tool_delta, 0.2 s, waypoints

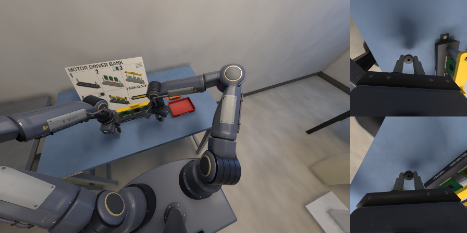R -88 589 380, 0 100 0, -92 0 40, 25. L -318 587 296, 0 100 -1, -5 1 100, 25. Base. Camera 646, 0 83 56, 100 0 0

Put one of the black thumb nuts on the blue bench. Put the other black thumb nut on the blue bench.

R500501526500500514496 L500500526500500514496 B500500500
